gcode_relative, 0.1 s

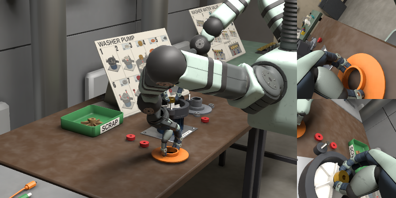R 426 10 122, -1 0 -100, 67 74 -1, 19, tips 12 24 104, 20 55 105, 4 57 105, -9 36 46. L 326 187 24, -1 0 -100, 8 100 -1, 47, tips 13 -9 104, 20 -68 105, 5 -69 105, -8 -34 55. Base. Camera -330 1405 643, 49 -81 -32, -85 -53 3

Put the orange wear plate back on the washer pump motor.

T1 G91 G1 X0.9 Y-0.3 Z-0.1 A0.1 B-0.3 C-11.7 S4.6
T2 G91 G1 X0.0 Y0.0 Z0.0 A0.0 B0.0 C0.0 S30.9
T2 M100 (thumb) 0.2 -0.9 -0.1
T2 M100 (index) -0.2 1.6 -0.3
T2 M100 (middle) 0.0 1.5 0.1
T2 M100 (ring) 0.0 0.0 -1.3
